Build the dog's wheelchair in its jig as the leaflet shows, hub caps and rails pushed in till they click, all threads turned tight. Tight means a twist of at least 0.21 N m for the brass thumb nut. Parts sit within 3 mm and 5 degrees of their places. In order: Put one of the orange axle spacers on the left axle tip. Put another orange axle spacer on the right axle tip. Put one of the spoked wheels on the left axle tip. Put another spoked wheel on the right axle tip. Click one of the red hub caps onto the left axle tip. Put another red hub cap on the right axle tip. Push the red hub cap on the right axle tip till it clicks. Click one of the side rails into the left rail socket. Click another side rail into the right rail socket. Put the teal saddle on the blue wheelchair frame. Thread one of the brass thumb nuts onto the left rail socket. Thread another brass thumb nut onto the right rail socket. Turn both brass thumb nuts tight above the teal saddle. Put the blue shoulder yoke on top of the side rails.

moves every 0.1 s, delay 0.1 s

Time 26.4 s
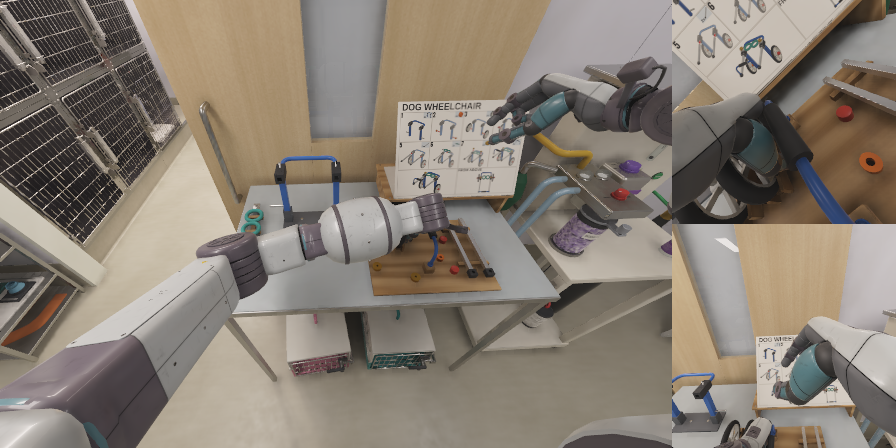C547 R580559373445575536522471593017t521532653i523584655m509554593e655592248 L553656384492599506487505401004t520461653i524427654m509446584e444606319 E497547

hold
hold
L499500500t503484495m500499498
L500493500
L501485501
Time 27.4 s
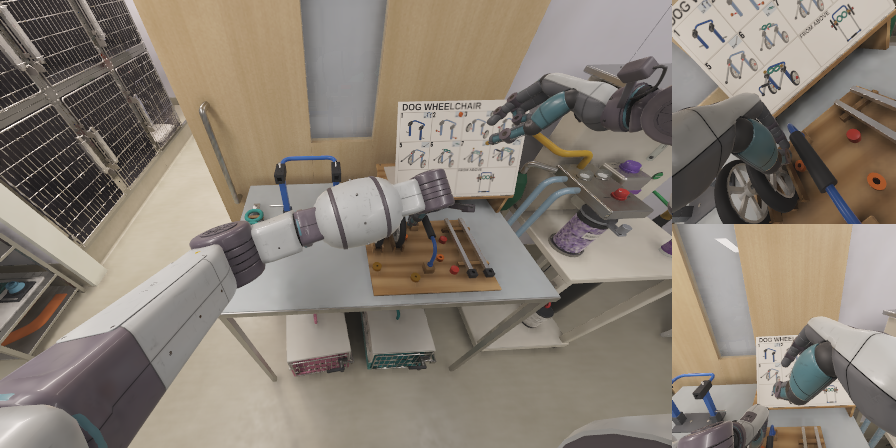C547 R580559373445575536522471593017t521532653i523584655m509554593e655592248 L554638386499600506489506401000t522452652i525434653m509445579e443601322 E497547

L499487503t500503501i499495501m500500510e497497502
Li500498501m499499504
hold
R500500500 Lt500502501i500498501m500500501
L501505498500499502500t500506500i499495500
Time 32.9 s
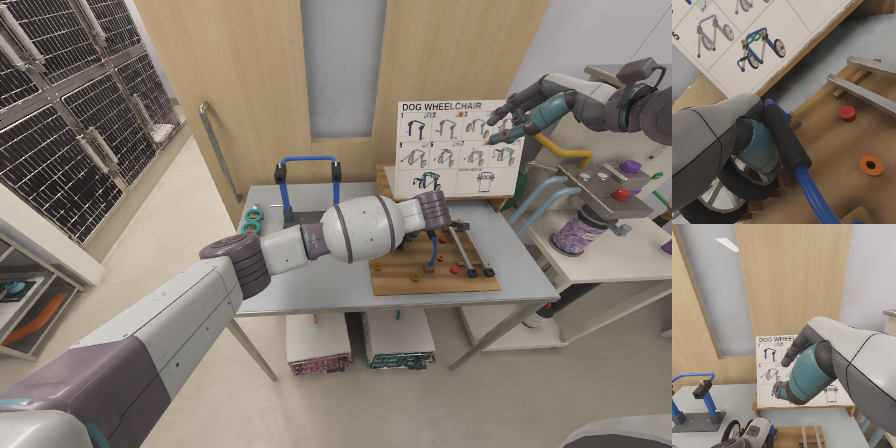C547 R580559373445575536522471593017t521532653i523584655m509554593e655592248 L552656383492600502493501400003t521459653i524424655m509446583e446606318 E497547

hold
Lt503485495m500499497
L500499499
L500496499
L500492500
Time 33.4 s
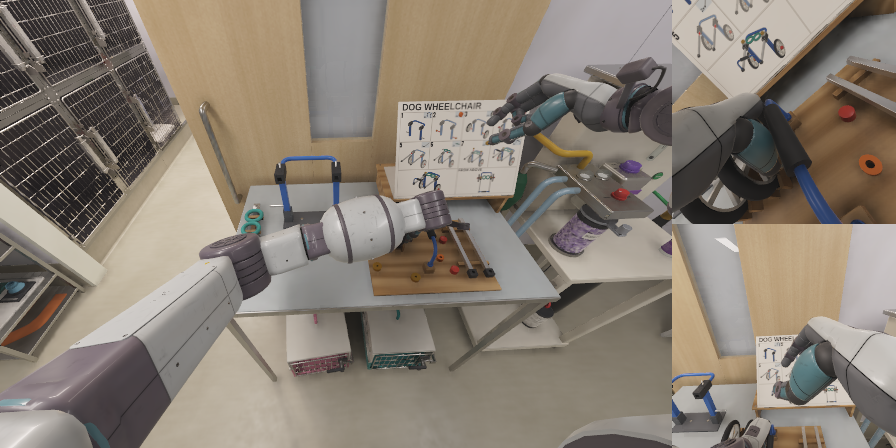C547 R580559373445575536522471593017t521532653i523584655m509554593e655592248 L552656383492600502493501400004t521458653i524424655m509445580e446606318 E497547

L500488501
L500484500e500491506
L500482500
L500483500
L500486500
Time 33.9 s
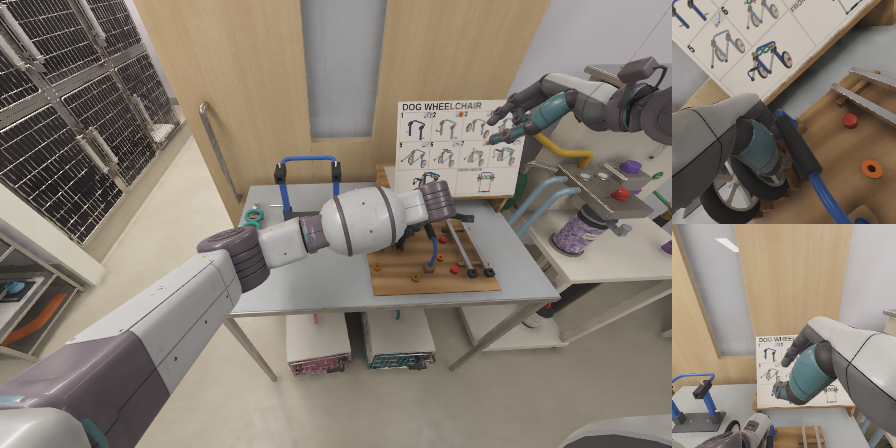C547 R580559373445575536522471593017t521532653i523584655m509554593e655592248 L552648383492600502493501400004t521458653i524424655m509445580e445603320 E497547

L500491500
hold
hold
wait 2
L500492500
L500484499t504485496m500499499
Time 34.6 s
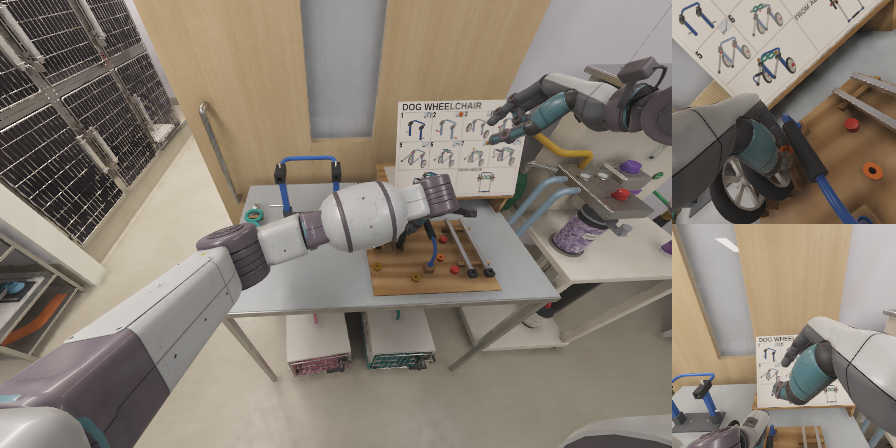C547 R580559373445575536522471593017t521532653i523584655m509554593e655592248 L552645383492600502493501400004t521458653i524424655m509445580e445602321 E497547

L500475499
R500502500 L500470498499500499500e498488507
R499508499499500498500 L499459494499500494500e492488506
R499516498498500496500 L495452490498499489500e483494503
R497526496496499492500 L480451488497498483500e465504496
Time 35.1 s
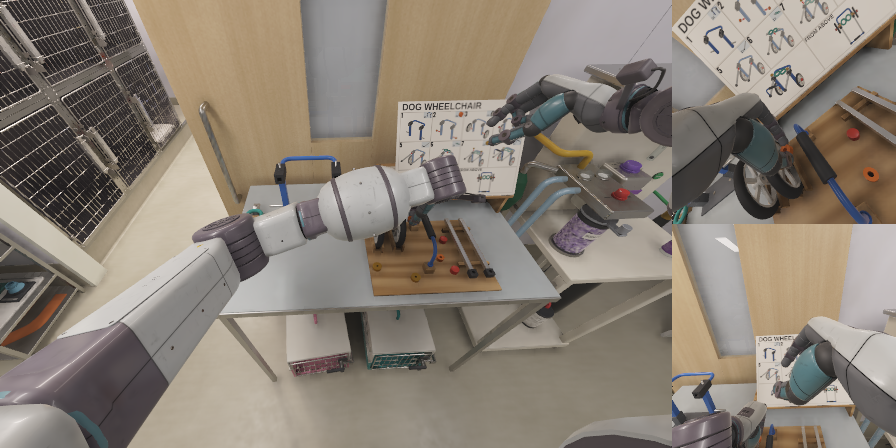C547 R580560373445576536522472593017t521532653i523584655m509554593e655592247 L552631382495600501493501400004t522459653i524424655m509444579e444597323 E497547

R496538495494499490500 L463459488497498479500e448515488
R495548494493499487500 L445477493497497479500e432524477
R494557493492499485500 L434496497496497480500e424529467
R495561493492499484500 L429507500496498481500e422529458
R495561493492498484500 L428509500496498481500e424525451
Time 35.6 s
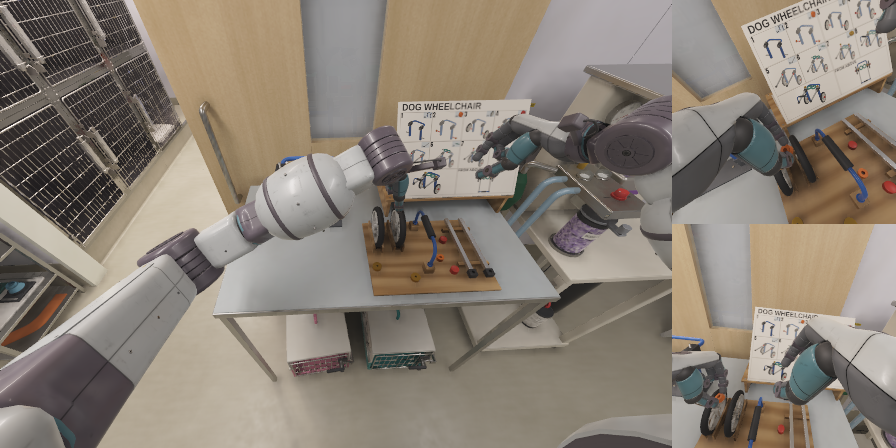C547 R580582370461588527516478596017t521532653i523584655m509554593e657590244 L534615377529596498497499400004t522459653i524424655m509444579e416605315 E497547

R496561493491498484500 L429509500497497481500e428520447
R496562492491499484500 L430510499497497481500e432515444
R497563492492499485500 L430510499496497482500i502514496e437510441
R496562492493499486500 L429509500496497481500e441504440
R497561493493499486500 L430509500497496481500e445498440
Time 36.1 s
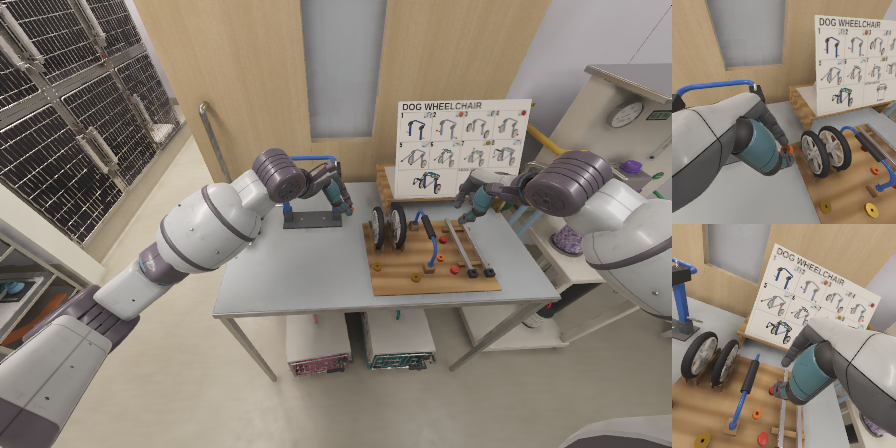C547 R578615366486598513508488599017t521532653i523584655m509554593e655593245 L498618376558581495500494400004t522459653i524424655m509444579e380614288 E497547

R496561493493499486500 L430512499496496482500
R497552495494499488500 L430510499496496482500
R498543496495499492500 L430511501496496481500
R499531497497500495500 L432515506496496481500
R500521498 L435519513496496480500
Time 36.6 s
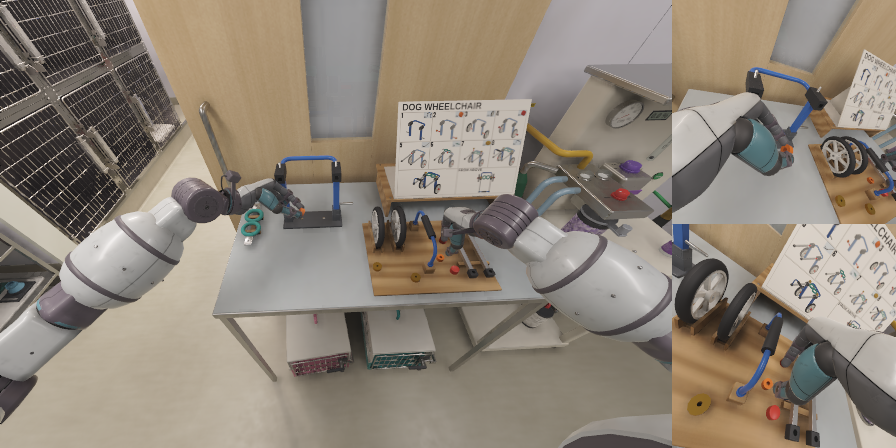C547 R578643363507600502505498600017t521532653i523584655m509554593e649603248 L463621375581558496504488401004t522458653i525424655m509444579e355611259 E497547

R500511500 L441526523496495480500
L448531532496495481500
R500500501 L458535541496495482500
L466536544496496483500
L475533541497496485500
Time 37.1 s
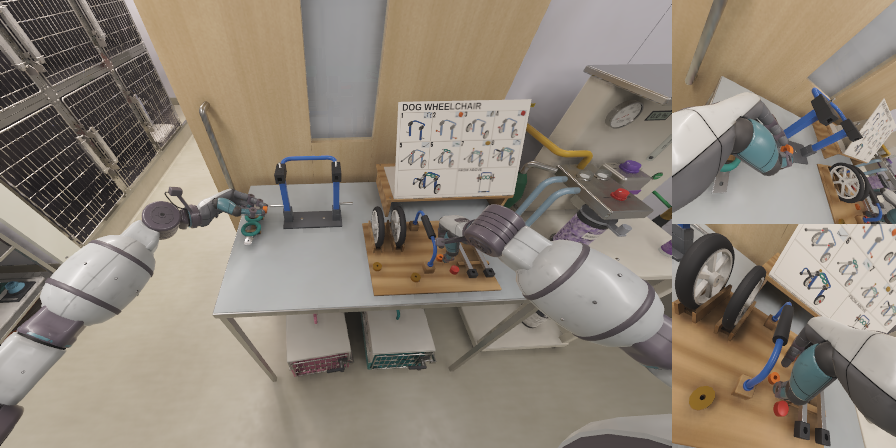C547 R578649362509600501505499600017t521532653i523584655m509554593e647606248 L434633389596527500506480402004t522458653i525424655m509444579e359618251 E497547

L482527534498497489500
L496517522498498493500
L507509512499499496500
L509504505
hold
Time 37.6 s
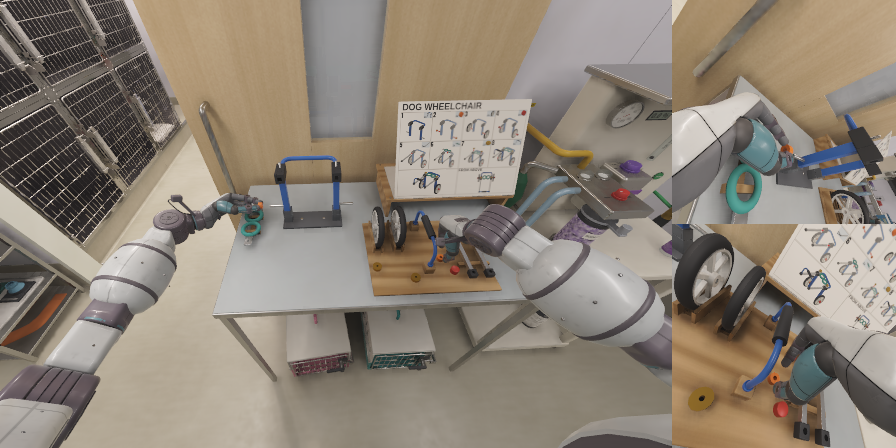C547 R578649362509600501505499600017t521532653i523584655m509554593e647606248 L427643403600508504506475403004t522458653i525424655m509444579e374628262 E497547

hold
hold
hold
hold
hold
L502500499
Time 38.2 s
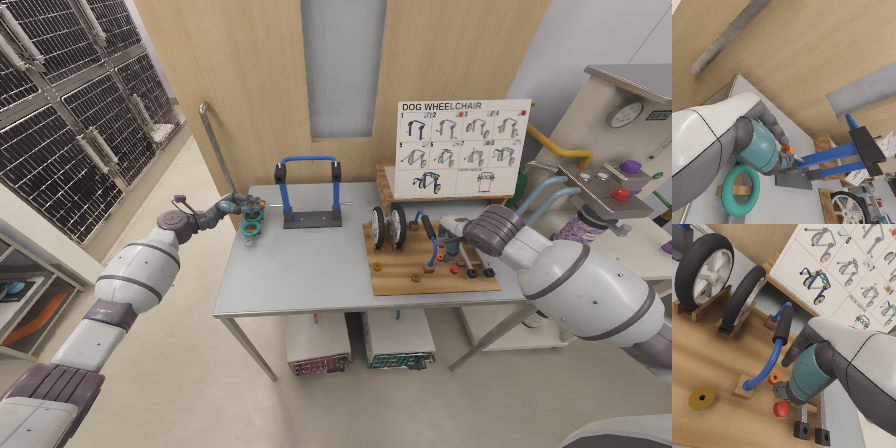C547 R578649362509600501505499600017t521532653i523584655m509554593e647606248 L428644404600509504506475403004t522458653i525424655m509444579e375628262 E497547

L504500499499500501500
L505500499499500502500
L505499499
L506500499500500501500
L506501499500500501500
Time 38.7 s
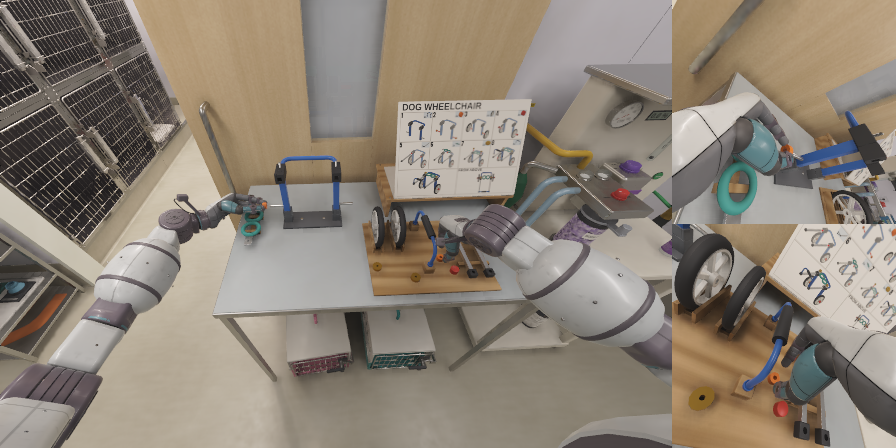C547 R578649362509600501505499600017t521532653i523584655m509554593e647606248 L430644403599510504506474404004t522458653i525424655m509444579e374628262 E497547

L504500500
L503500500500500501500
L503500500
L503500500
L503500500
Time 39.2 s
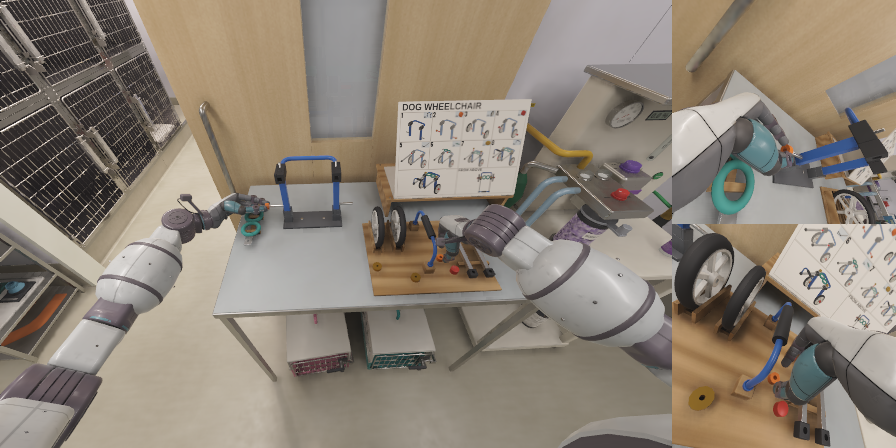C547 R578649362509600501505499600017t521532653i523584655m509554593e647606248 L432644403599512504507474404004t522458653i525424655m509444579e374628262 E497547

L504500500
L505500500
L506500500
L506500500
L505500501
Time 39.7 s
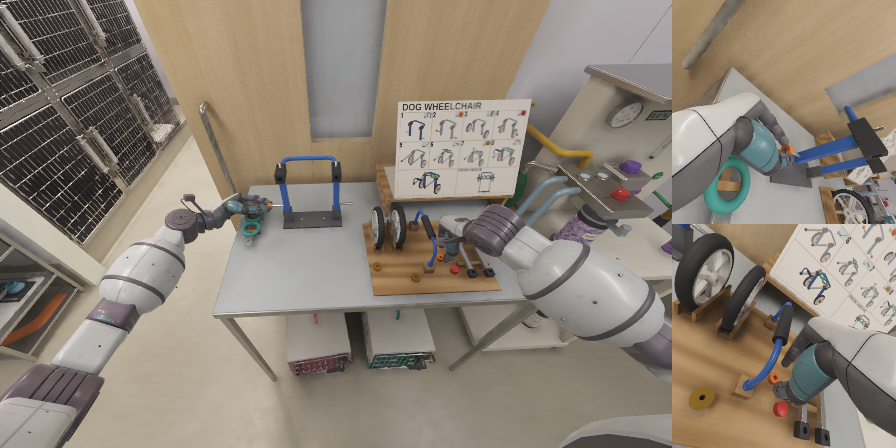C547 R578649362509600501505499600017t521532653i523584655m509554593e647606248 L434644403599512504507474404004t522458653i525424655m509444579e374628262 E497547

L505501501
L505500500
L506500500
L506500500
L506500501
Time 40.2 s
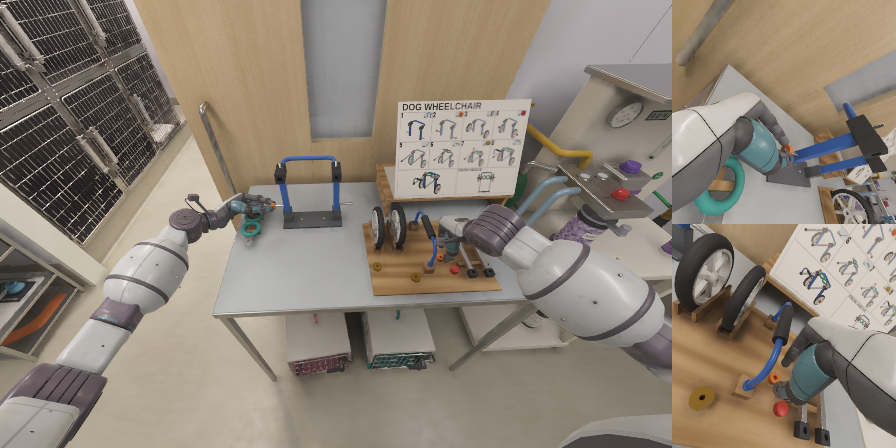C547 R578649362509600501505499600017t521532653i523584655m509554593e647606248 L437644403599512504507474404004t523458653i525424655m509444579e375629262 E497547

L506501500t504485495i501514496
L506500500
L506500500
L506500501
L506500501e499498502
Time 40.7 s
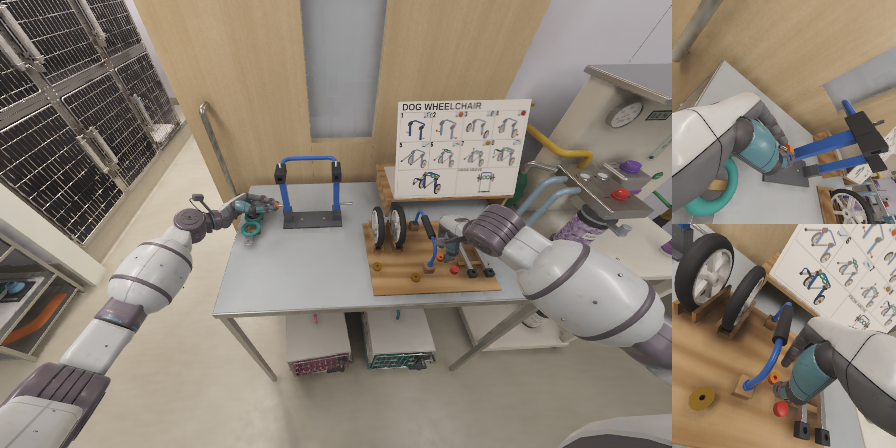C547 R578649362509600501505499600017t521532653i523584655m509554593e647606248 L440644404599512504507474404004t524458653i523423655m509444579e376629263 E497547

L506500500
L505500500t500485495
L506501500
L506500501
hold
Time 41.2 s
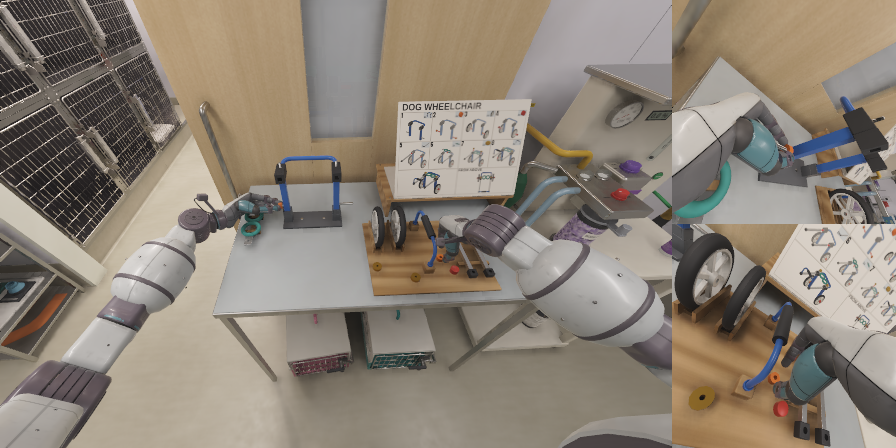C547 R578649362509600501505499600017t521532653i523584655m509554593e647606248 L443644404599512504507474404004t523458653i523423655m509444579e376629263 E497547

L502501500
hold
hold
hold
R499505499 Lt501493498i501508498
R497510499 Lt499500500i500501500
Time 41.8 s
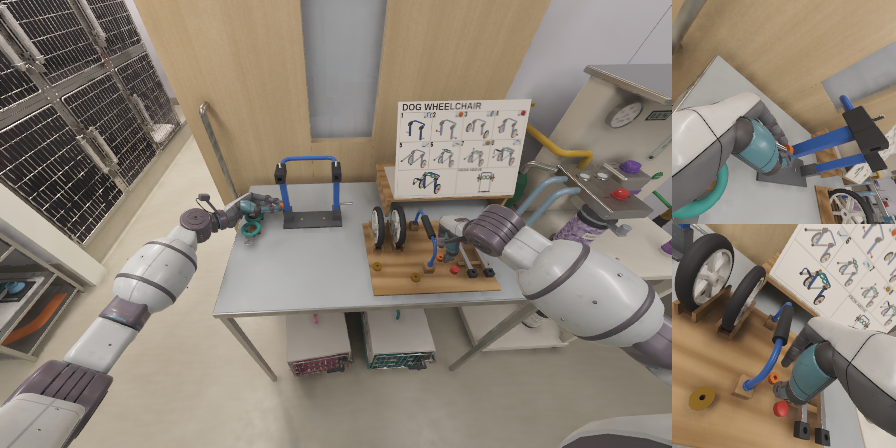C547 R578649362509600501505499600017t521532653i523584655m509554593e647606248 L444644404599512504507474404004t523458653i523423655m509444579e377629263 E497547

R497512499 Lt500501500i500499500
R499511499
R500509499 Lt500500499i500499500
R500508500 Lt500501500i500499500
Lt500505500i499495500m500500501
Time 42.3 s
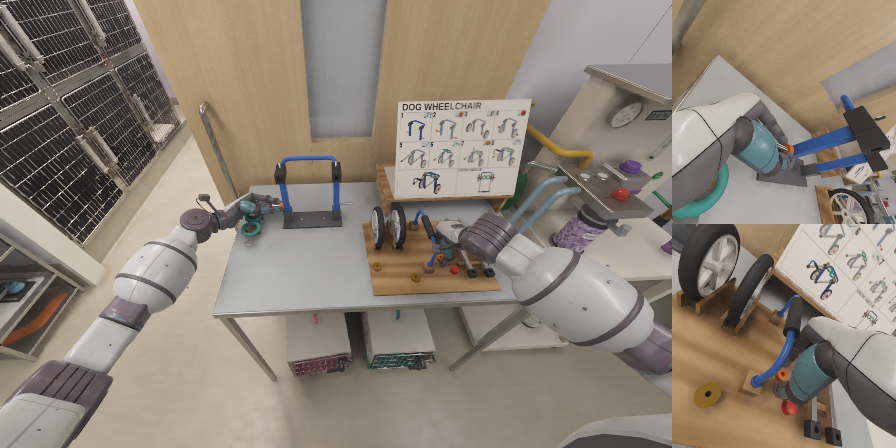C547 R577655362509600501505499600017t521532653i523583655m509554593e646608246 L444644404599512504507474404008t523461653i523421656m509444579e377629263 E497547

Lt499508500i499493499m500499504
Lt499506500i500495499m500502508
R500502500t501501500 Lt499503500i500499499m500502510
Rt501502500i500499500 L499499501i500501500
Rt500505500i500496500 L492499500500501500500m500499504
